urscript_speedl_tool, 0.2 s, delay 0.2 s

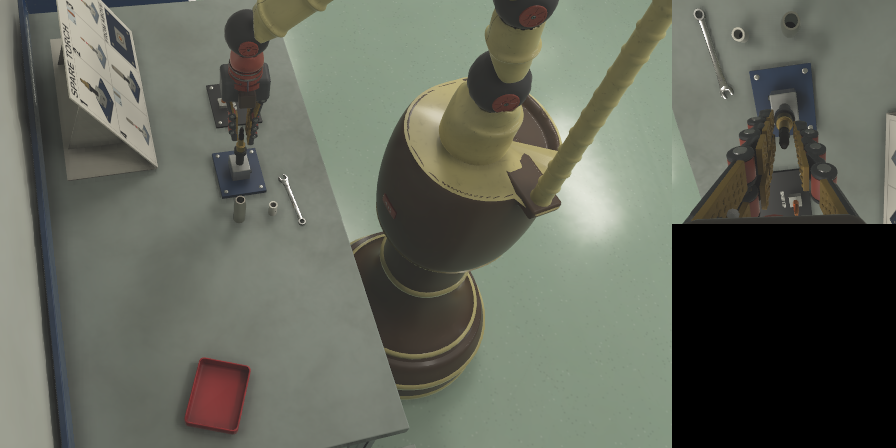R -13 1271 1013, 1 100 0, -98 1 -18, 18. Base. Camera 1432, 12 84 53, 99 -14 0

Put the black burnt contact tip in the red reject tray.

speedl(in_tool([-0.004, 0.011, 0.002, 0.00, -0.04, 2.27]), a=5)
rq_move(220)
set_base([0.000, 0.000, 0.00])
